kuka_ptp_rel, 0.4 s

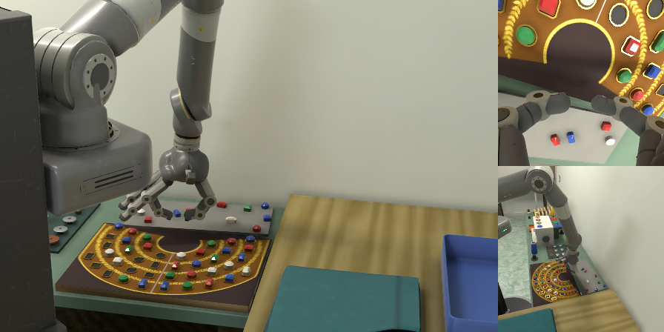R joints -15 64 18 100 -33 28 -106, 487 276 60, -10 6 -99, -83 54 12, 24, tips 0 -25 158, 30 125 156, 0 23 160, -30 125 157. Torso joints 899. Base. Camera -590 -1088 892, 64 67 -37, 73 -68 2

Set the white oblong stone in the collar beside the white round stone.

PTP_REL {A1 3.66, A2 4.75, A3 0.38, A4 -13.81, A5 2.59, A6 8.66, A7 0.28}
GRIP(25.0)
